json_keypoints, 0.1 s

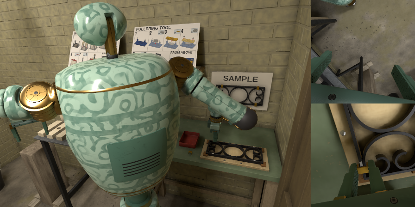R 139 -521 49, 0 -1 -100, -71 70 0, 19. L 335 387 260, 0 0 -100, 0 100 0, 110. Base. Camera -638 107 741, 85 -31 -42, -38 -92 -9
{"right": {"points": [139.2, -520.1, 169.4, 152.6, -534.6, 49.4, 124.8, -507.4, 49.3]}, "left": {"points": [334.7, 387.1, 379.6, 334.6, 452.1, 259.6, 334.8, 322.1, 259.6]}, "base": [0.0, 0.0, 0.000]}

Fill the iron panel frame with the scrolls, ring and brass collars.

{"right": {"points": [139.3, -522.3, 165.6, 146.3, -529.3, 45.5, 132.0, -515.3, 45.6]}, "left": {"points": [334.9, 387.1, 379.5, 334.8, 452.1, 259.5, 335.0, 322.1, 259.5]}, "base": [0.1, 0.1, 0.000]}
